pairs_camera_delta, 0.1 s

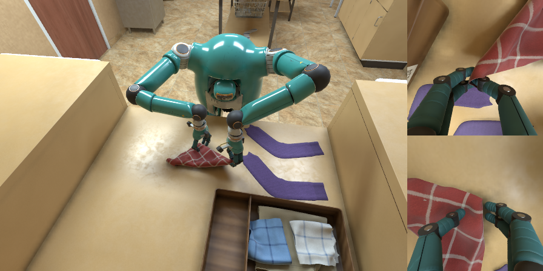R -10 53 1075, 5 64 77, 63 -61 47, 35, tips 0 -27 145, 12 25 147, -12 26 147. L 133 117 940, 5 75 66, -42 -59 69, 0, tips 0 0 142, 12 -6 146, -12 -2 145. Base. Camera 878, -5 -64 -77

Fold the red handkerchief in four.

R: position x=+0 y=+1 z=+2 grip=-1 thumb thumb_x=+0 thumb_y=+0 thumb_z=+0 index index_x=+0 index_y=+1 index_z=+0 middle middle_x=+0 middle_y=+0 middle_z=+0 | L: rotation rx=+0.0 ry=+0.0 rz=+0.0 thumb thumb_x=+0 thumb_y=-15 thumb_z=-10 index index_x=+0 index_y=+16 index_z=-8 middle middle_x=+0 middle_y=+12 middle_z=-7 | base forward=+0 left=+0 turn_left=+0.0
